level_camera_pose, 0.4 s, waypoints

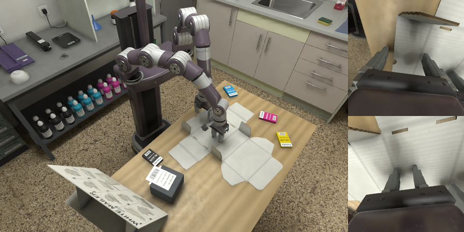R 219 977 723, 6 100 -5, -65 8 75, 36. L 157 964 883, 3 100 -4, 66 -5 -75, 90. Base. Camera 993, -1 74 67, 100 1 0
R555744431506600495435508575036 L539741471503600496566495425090 B500500500

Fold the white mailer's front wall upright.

R554748431506600495434508575036 L540743470504600496566495425090
